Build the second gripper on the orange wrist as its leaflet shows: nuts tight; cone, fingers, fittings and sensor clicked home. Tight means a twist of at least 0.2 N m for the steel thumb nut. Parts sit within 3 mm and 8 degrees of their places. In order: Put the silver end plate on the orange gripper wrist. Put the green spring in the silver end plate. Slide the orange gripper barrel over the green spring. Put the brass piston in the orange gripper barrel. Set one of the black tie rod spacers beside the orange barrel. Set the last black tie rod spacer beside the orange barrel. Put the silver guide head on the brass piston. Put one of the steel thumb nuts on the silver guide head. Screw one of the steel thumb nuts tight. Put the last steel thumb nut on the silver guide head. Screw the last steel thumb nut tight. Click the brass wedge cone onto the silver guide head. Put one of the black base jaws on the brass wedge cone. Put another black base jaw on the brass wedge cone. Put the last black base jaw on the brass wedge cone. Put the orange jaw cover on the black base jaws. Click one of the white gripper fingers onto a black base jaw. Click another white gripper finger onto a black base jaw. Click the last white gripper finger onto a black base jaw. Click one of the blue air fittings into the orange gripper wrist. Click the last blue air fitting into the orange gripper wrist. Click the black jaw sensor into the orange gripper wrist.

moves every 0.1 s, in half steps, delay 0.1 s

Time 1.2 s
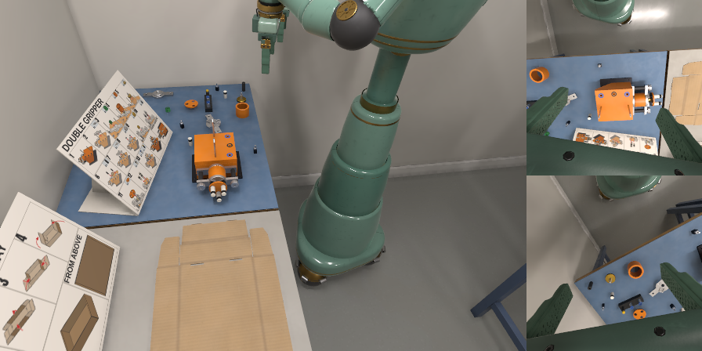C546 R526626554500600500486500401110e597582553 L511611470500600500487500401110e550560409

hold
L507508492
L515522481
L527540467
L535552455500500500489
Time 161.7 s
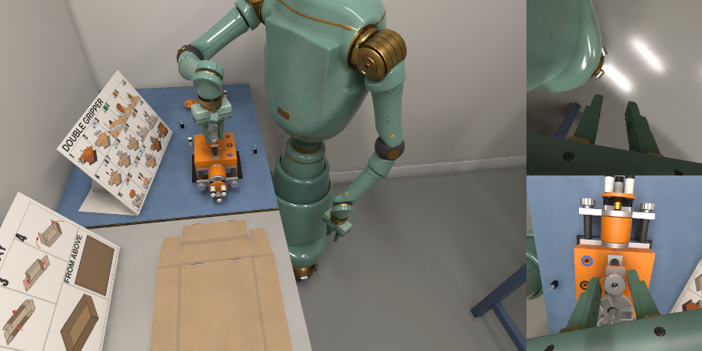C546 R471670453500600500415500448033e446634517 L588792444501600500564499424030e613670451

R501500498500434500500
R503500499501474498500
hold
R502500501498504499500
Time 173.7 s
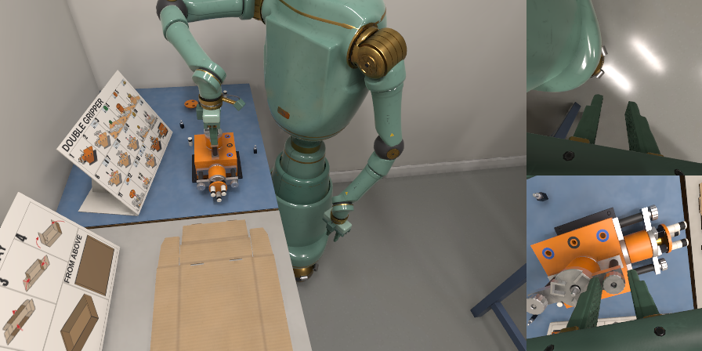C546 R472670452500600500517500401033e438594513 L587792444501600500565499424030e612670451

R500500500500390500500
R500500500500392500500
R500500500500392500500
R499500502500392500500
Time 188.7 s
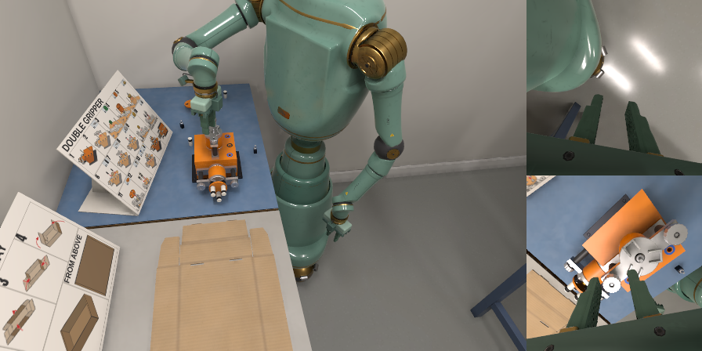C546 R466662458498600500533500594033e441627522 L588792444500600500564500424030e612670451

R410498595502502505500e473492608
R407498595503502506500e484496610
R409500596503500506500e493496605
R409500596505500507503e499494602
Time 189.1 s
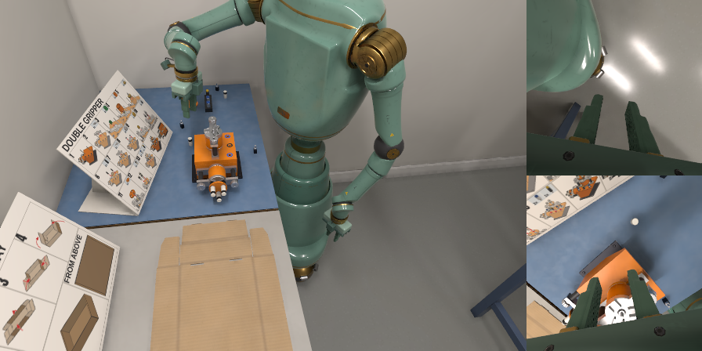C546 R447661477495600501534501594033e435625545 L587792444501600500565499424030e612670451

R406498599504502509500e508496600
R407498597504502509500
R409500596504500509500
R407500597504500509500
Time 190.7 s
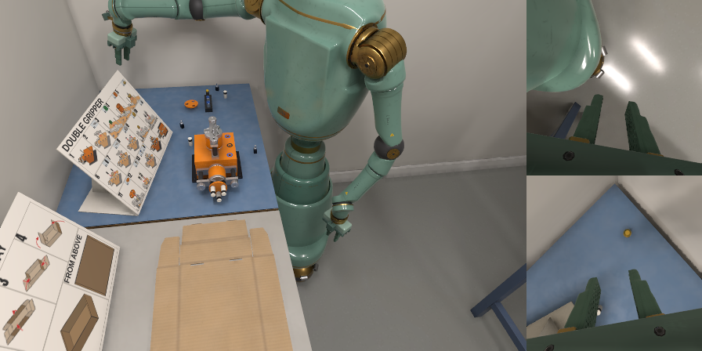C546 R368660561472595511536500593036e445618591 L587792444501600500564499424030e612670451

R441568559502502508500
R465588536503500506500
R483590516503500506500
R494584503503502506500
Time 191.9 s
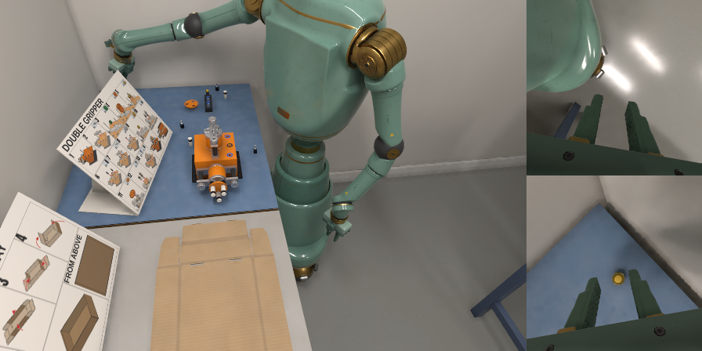C546 R354694575465593514537500593036e443630579 L587792444501600500564499424030e612670451

hold
hold
R499522502
R500546504501500498500
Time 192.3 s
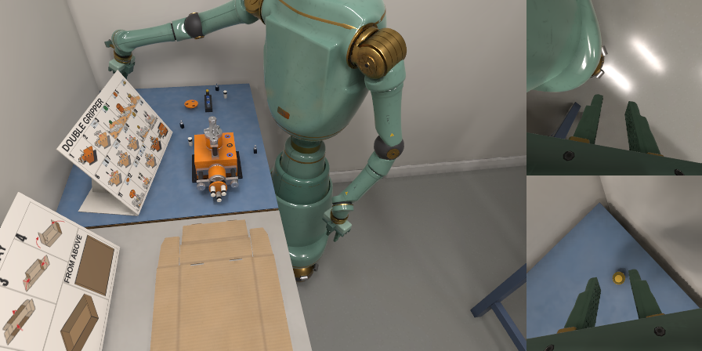C546 R354694575465593514537500593036e443630579 L587792444501600500564499424030e612670451

R499554502
R500548500
R501538498
R501528498
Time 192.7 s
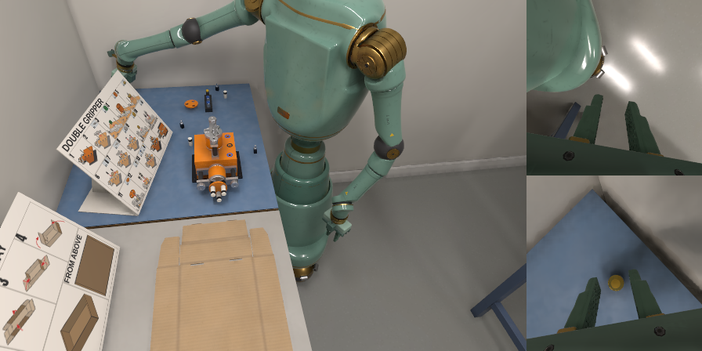C546 R354705575466593514537500593036e442633572 L587792444501600500564499424030e612670451

R500514500
R500506500
hold
hold
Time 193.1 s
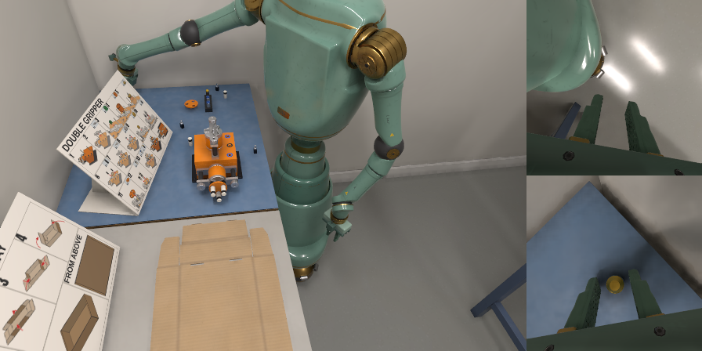C546 R354708575465593514537500593036e441633568 L587792444501600500564499424030e612670451

hold
R500500500500500500463
hold
hold
hold
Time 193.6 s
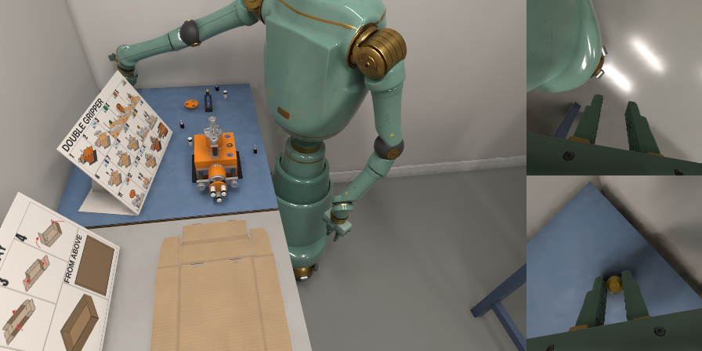C546 R354708575465593514537500593020e441633568 L587792444501600500564499424030e612670451

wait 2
R505478498
R514460491498504499500
R537456477498510499500
R562464461500518500500
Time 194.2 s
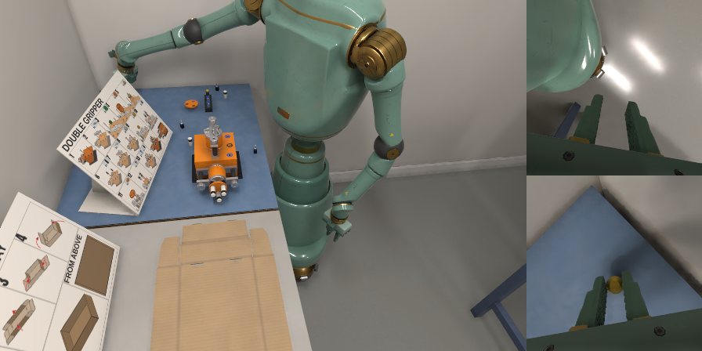C546 R356703574466593515539500592020e443633574 L587792444501600500564499424030e612670451

R584466445500528500500
R596464436499536497500
R602460433499542497500
R605460432499546497500
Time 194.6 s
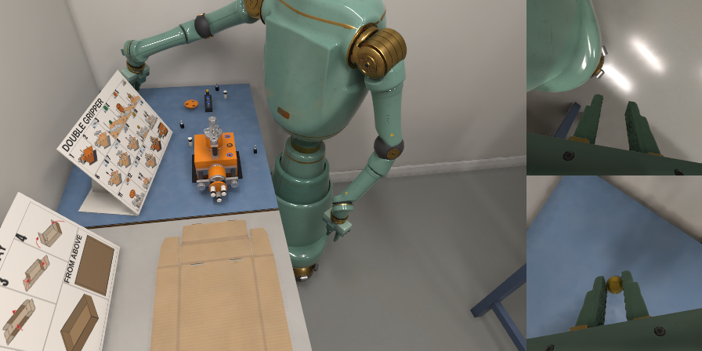C546 R374695561469593522559501581020e450634588 L587792444501600500565499424030e612670451

R607460433499548497500
R608462431499550497500
R606460430499554497500
R605460427500556496500
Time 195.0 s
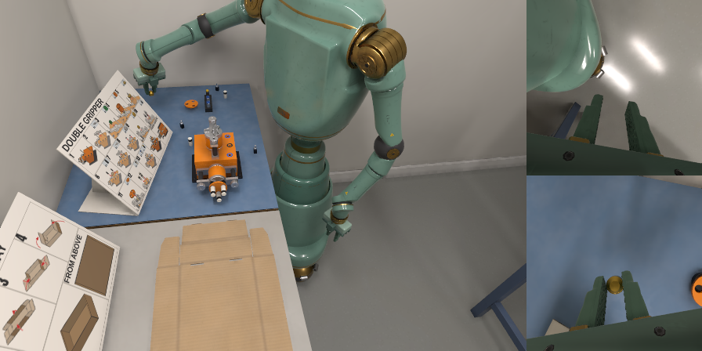C546 R397687547478593531583501555020e452634589 L587792444501600500564499424030e612670451

R604460422499556497500
R601460418499556497500e443444453
R598458415499558497500e438430442
R594458414500558496500e445434429
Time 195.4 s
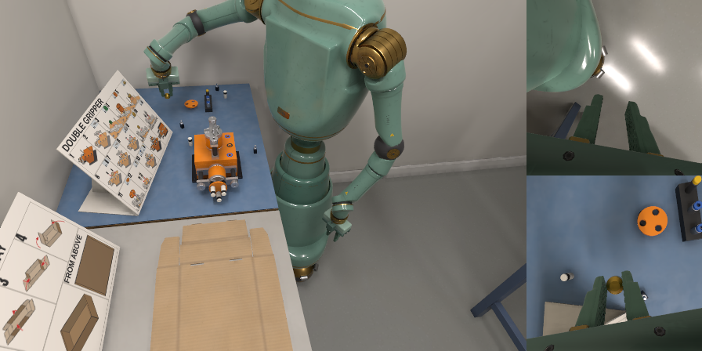C546 R419678530492593536599501517020e443628581 L587792444501600500565499424030e612670451

R592458406499558497500e452442420
R586458403499558497500
R584456400499556497500
R583456397499554497500
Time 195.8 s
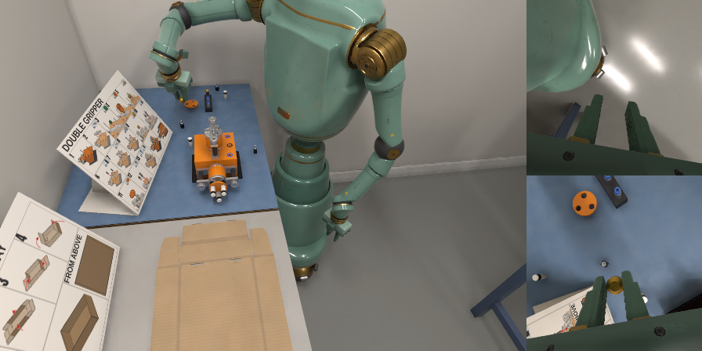C546 R438670510509593536597501475020e433616565 L587792444501600500564499424030e612670451

R581458396499550497500
R577460399498546499500e497480412
R575460404498542499500e503484415
R568464412498538499500e507482420
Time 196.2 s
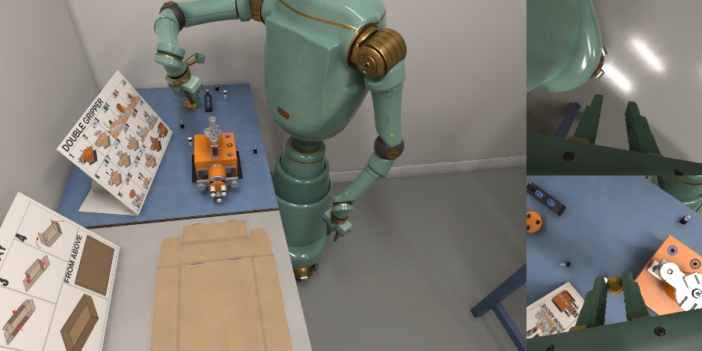C546 R454661488521593531582501443020e430610545 L587792444501600500564499424030e612670451

R562474422498532499500e510486431
R554482429498526499500e514494437
R542500443498518499500
R533514456498514499500
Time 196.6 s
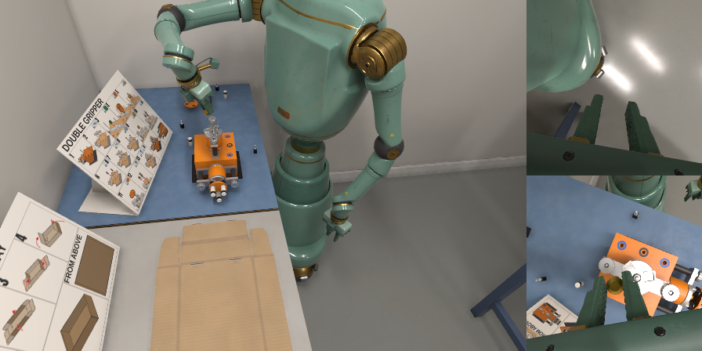C546 R467657472527593526568501426020e432607529 L587792444500600500564500424030e612670451

R521522473
R511524488
R504516497500502500500
hold
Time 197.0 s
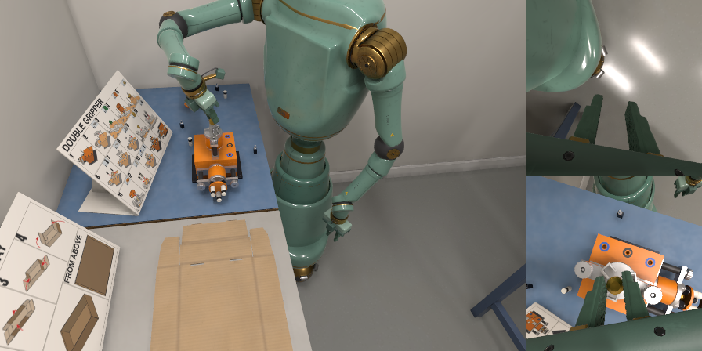C546 R470662467528593524564500423020e435610524 L587792444501600500564499424030e612670451

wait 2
R500500500
R498502499
R499506497501500498500
R499508497
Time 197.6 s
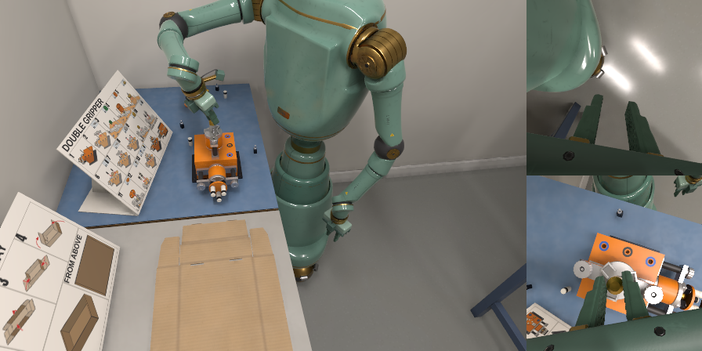C546 R470662467529593524564500423020e435611523 L587792444501600500564499424030e612670451

R500510500
R501512503
R499512502
R500510500
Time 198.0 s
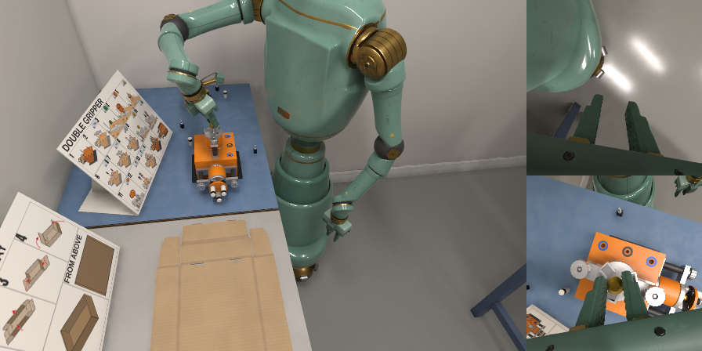C546 R470665467529593524564500423020e435612523 L587792444501600500564499424030e612670451

R501510498
R500510500
R502510501
R502510501
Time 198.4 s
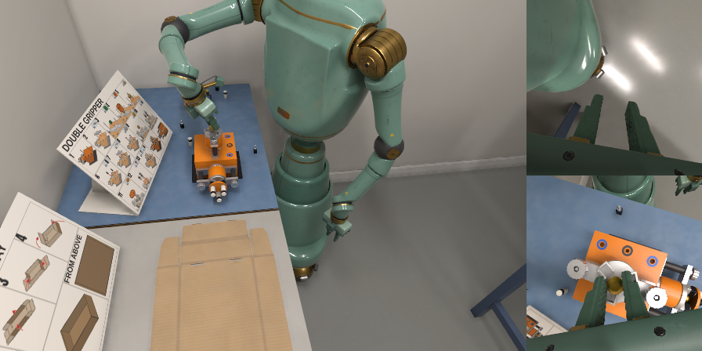C546 R470667467529593524564500423020e436614523 L587792444501600500564499424030e612670451

R500512500
R500510500
R500506500
hold
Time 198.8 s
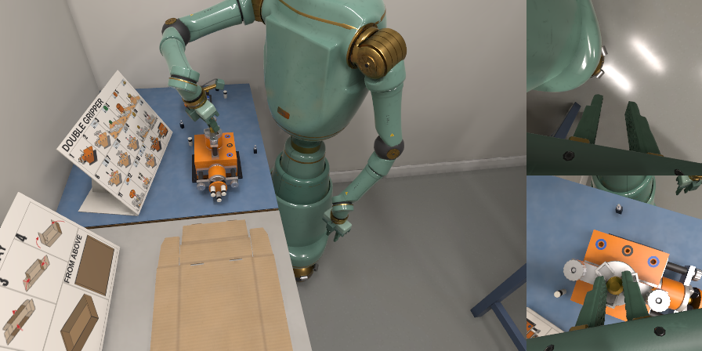C546 R470669467529592524564500423020e436615523 L587792444501600500564499424030e612670451

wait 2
R500504500
R500508500
R500510500
R500512500
R500514500
R500516500
R500516500
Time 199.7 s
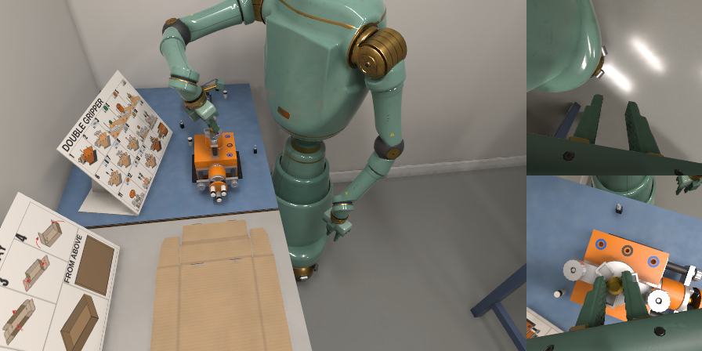C546 R470669467529592524564500423020e436616523 L588792444500600500564499424030e612670451

R498500499
hold
hold
hold
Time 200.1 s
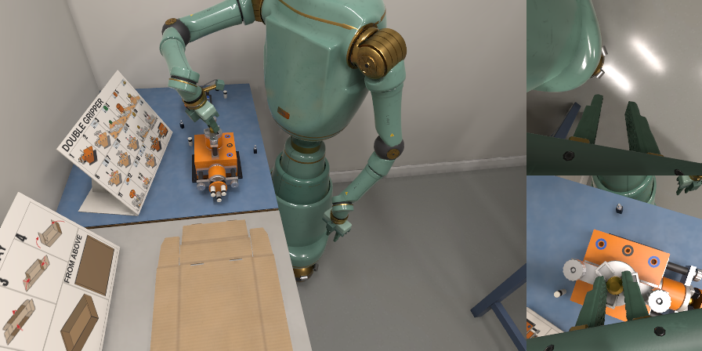C546 R470670467529592525564500423020e436615523 L587792444501600500564499424030e612670451

hold
hold
R500500500500500500510
R500500500499500502508
hold
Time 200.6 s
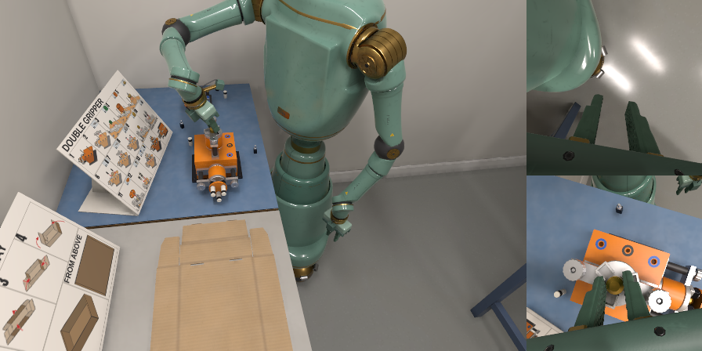C546 R470670467529592525564500423030e436616523 L588792444501600500564499424030e612670451

R500498500
R500492500
R500478500
R502462501
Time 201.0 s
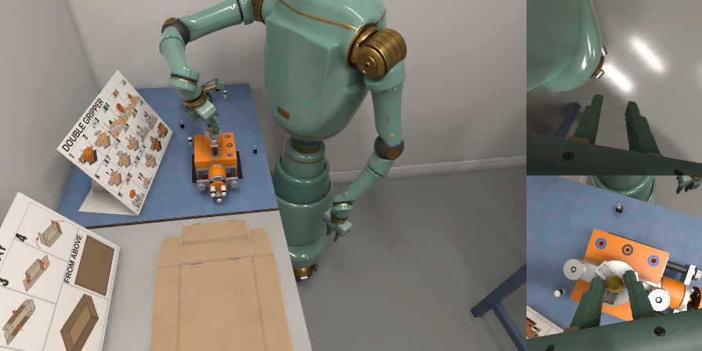C546 R470669467529593524564500423028e436615523 L587792444501600500564499424030e612670451

R502454501
R500458500
R500466500
R502476501
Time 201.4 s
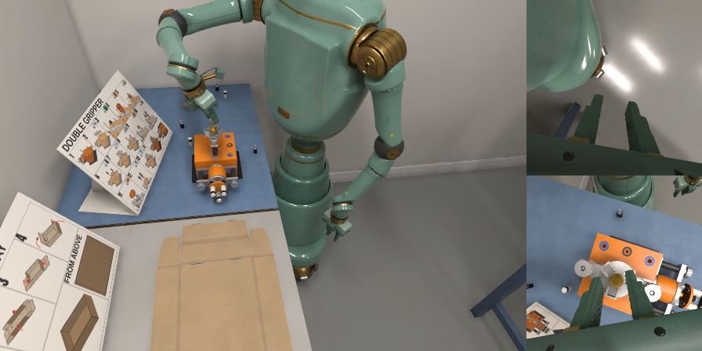C546 R470660467528593524564500423028e435609523 L587792444501600500564499424030e612670451

R502486501
hold
hold
hold
B499502498
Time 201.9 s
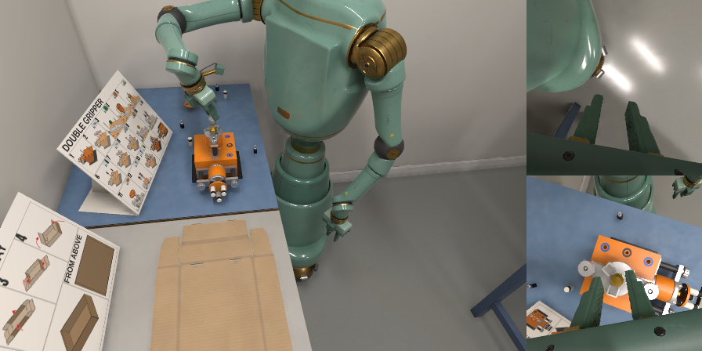C546 R470657467529593524564500423028e434606523 L587792444501600500564499424030e612670451

B497508493
B494516488
B491524482
B488530477
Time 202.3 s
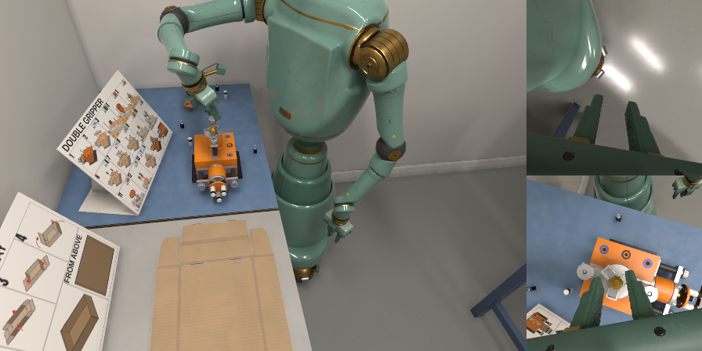C546 R472657467529593523562500422028e438606524 L589792442501600500563499422030e614670448

B487535473
B486539470
B484541468
B484543466
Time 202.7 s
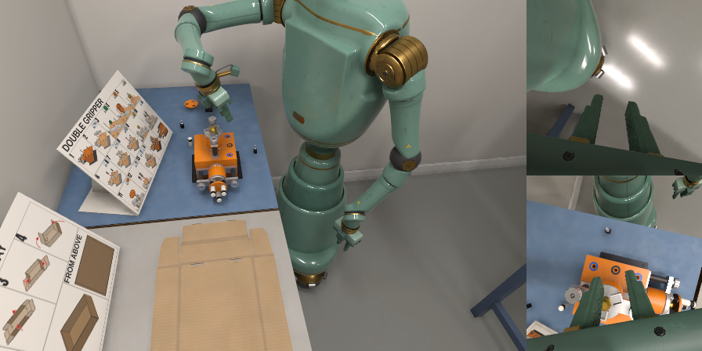C546 R483657465531593521556500417028e453606525 L597792431501600500557499418030e623670436

B484543466
B485541469
R497500501 B486538471
B487533474
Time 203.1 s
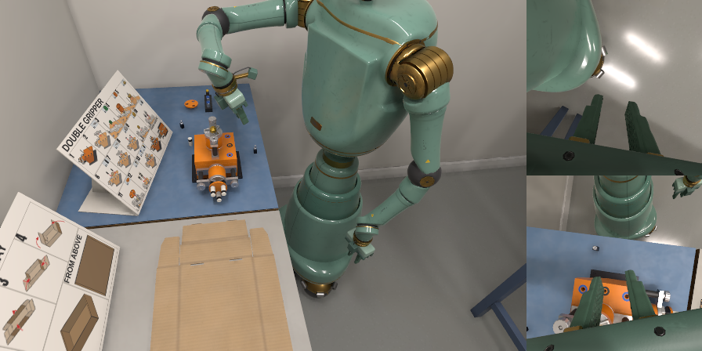C546 R496657463533593518547500412028e471606525 L606792418500600500548499412030e632670420

B489527479
B492520484
B495513490
hold
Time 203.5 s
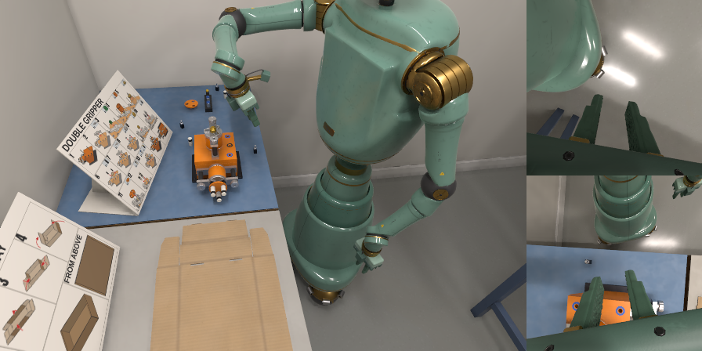C546 R504657460534593516542501409028e484606524 L611792408500600500542500409030e637670409

hold
hold
hold
hold
